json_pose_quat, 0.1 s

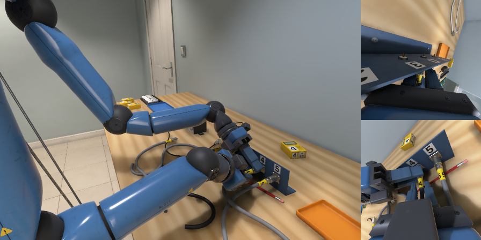R 571 -51 892, 75 38 -54, 6 -85 -52, 22. L 615 -41 890, 23 -74 -64, 5 -64 76, 25. Base. Camera 238 -508 1262, 29 90 -34, 94 -33 -5
{"right": {"position": [0.571, -0.051, 0.892], "rotation": [0.256, -0.873, 0.084, -0.408], "gripper": 0.022}, "left": {"position": [0.615, -0.041, 0.890], "rotation": [0.415, 0.902, 0.073, 0.094], "gripper": 0.025}, "base": [0.000, 0.000, 0.000]}

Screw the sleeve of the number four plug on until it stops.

{"right": {"position": [0.570, -0.051, 0.891], "rotation": [0.255, -0.873, 0.084, -0.407], "gripper": 0.009}, "left": {"position": [0.616, -0.041, 0.889]}}
